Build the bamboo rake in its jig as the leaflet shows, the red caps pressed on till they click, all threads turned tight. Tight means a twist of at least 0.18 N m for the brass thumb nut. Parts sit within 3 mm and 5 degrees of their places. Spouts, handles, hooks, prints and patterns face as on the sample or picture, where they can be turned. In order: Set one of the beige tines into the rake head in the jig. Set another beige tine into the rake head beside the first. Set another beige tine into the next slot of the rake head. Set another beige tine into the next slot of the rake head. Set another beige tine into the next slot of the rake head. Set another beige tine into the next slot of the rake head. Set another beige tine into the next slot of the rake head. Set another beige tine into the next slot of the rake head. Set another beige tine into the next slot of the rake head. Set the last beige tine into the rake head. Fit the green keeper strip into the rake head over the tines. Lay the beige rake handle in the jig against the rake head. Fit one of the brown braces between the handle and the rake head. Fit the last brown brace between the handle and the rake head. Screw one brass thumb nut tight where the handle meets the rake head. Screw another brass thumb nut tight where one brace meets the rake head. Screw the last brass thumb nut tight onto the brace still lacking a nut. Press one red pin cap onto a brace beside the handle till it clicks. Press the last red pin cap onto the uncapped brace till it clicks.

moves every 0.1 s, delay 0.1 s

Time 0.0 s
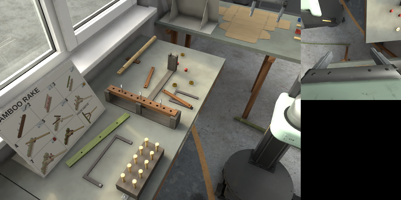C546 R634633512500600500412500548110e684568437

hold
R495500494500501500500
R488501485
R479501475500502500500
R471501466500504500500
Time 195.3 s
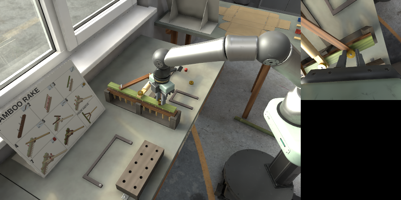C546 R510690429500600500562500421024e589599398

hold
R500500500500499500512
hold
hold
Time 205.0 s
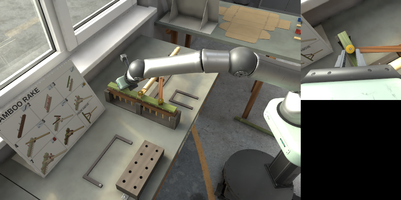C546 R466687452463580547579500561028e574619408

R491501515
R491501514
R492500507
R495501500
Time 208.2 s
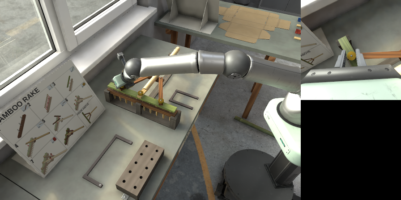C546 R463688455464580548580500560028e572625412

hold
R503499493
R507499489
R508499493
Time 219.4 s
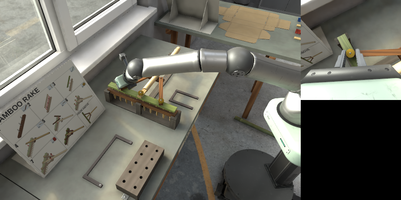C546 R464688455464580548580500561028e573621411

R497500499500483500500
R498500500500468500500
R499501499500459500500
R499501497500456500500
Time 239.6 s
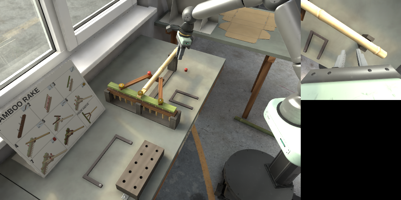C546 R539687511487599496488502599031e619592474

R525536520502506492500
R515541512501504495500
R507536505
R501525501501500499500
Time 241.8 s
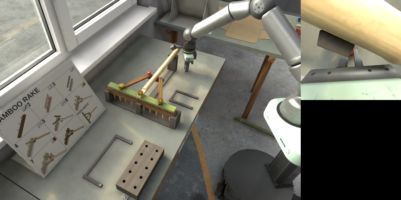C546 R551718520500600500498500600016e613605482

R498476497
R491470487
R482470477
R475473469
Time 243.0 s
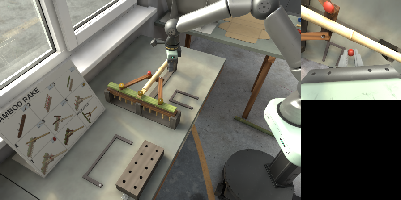C546 R523688484500600500498500600016e604595462

R474482466
R480486473
R485490481
R492495491
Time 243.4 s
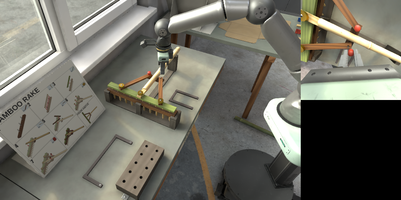C546 R512681470500600500498500600016e598596454

hold
hold
hold
hold
R502509500
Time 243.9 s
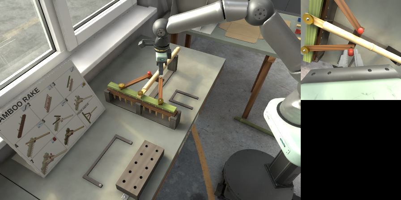C546 R511680469500600500498500600016e597597453

R503517500
R502517501
R500512501
R500509500
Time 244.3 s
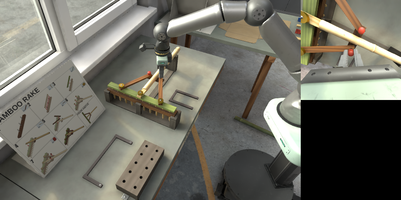C546 R512686469500600500498500600016e596598454

R500509499
R500509500
R500508500
R500508500
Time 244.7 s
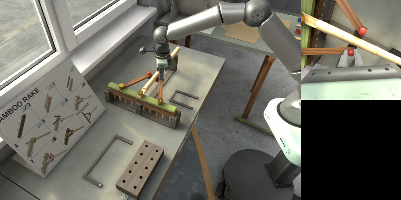C546 R512689469500600500498500600016e595599454

hold
hold
R500503500
R500499500
R500498500
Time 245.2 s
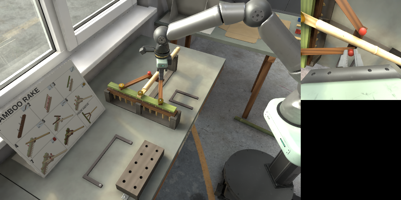C546 R512689469500600500498500600016e595599454

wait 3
R500499500
R500501500500500500510
hold
R500500500
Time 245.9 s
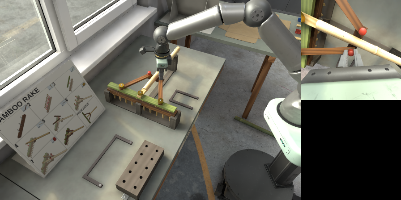C546 R512689469500600500498500600021e595599454

hold
hold
hold
R500490500
R502478500500500500524
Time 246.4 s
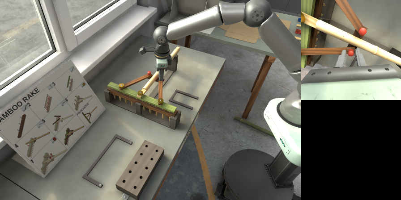C546 R512688469500600500498500600026e595599454

R510467497
R518464494
R527467491
R532475490e532472494
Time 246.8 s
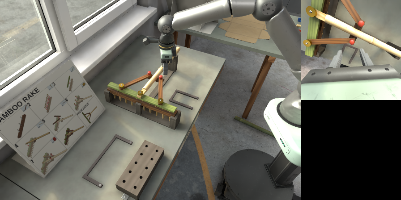C546 R517674467500600500498500600050e601591452

R529483492
R520489494
R510495496
hold
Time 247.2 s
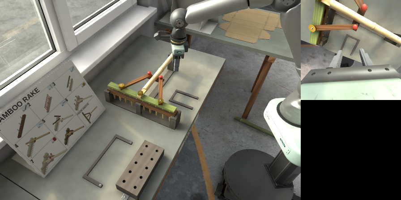C546 R528667464500600501498499600050e613581449

R500500501
hold
hold
hold
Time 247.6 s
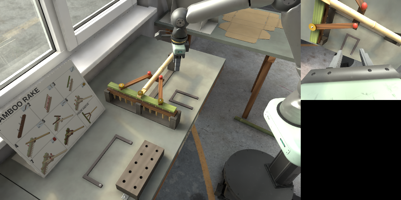C546 R529667464500600500498500600050e613581448

hold
hold
hold
hold
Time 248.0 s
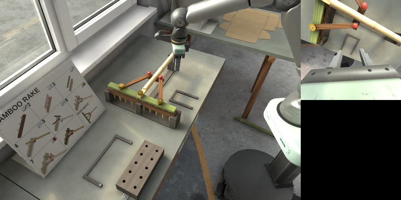C546 R529667464500600500498500600050e613581448

hold
hold
hold
hold
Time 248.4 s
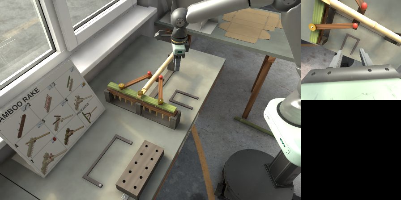C546 R529667464500600500498500600050e613581448

done
